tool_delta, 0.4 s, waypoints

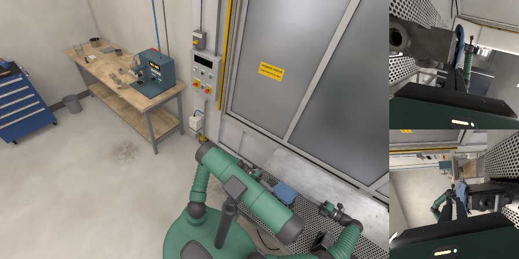R 670 1161 533, -71 12 69, 18 98 2, 13. L 490 1198 597, 72 12 -69, 9 -99 -9, 2. Base. Camera 1442, -1 72 69, 100 1 0

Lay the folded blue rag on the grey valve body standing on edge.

R496499500500500500500 L500500500500500500498 B500500500
